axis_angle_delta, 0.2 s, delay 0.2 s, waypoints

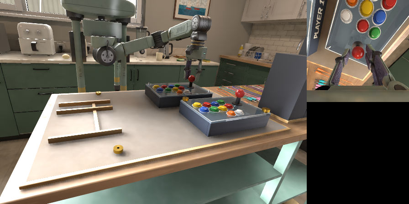R 543 391 122, 0 0 -100, -89 -45 0, 43. Base. Camera 1231 -119 305, -85 38 -38, 38 92 8

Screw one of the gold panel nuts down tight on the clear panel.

position: 0.0 0.0 1.7; rotation: 0.11 -0.24 0.96 0.3; gripper: 4.3
base: 0.0 -0.1 0.0
